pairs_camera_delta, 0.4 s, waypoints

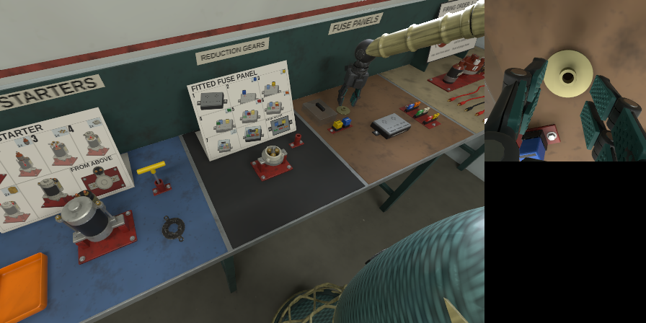R 496 -291 1104, 0 64 77, 100 6 -5, 48. Camera 730, -1 -64 -77

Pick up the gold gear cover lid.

position x=+3 y=+26 z=+34 rotation rx=-0.1 ry=+0.0 rz=+0.0
